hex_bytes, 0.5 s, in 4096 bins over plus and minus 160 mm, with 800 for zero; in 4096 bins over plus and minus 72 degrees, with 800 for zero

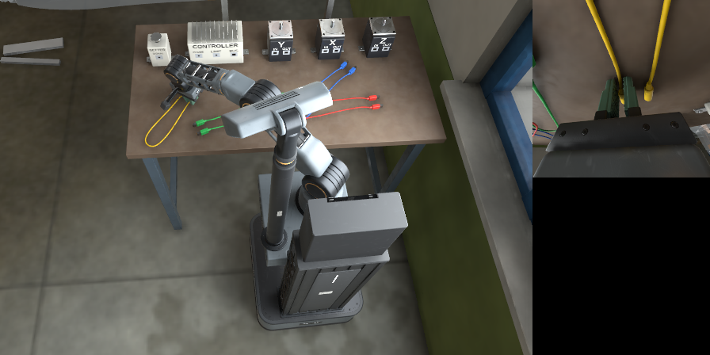R -234 1298 974, 9 98 15, -87 1 49, 12. Base. Camera 2163, 2 89 45, 100 -3 0

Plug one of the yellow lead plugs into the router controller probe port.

78B7FA6427EB8007D8FFF800800800
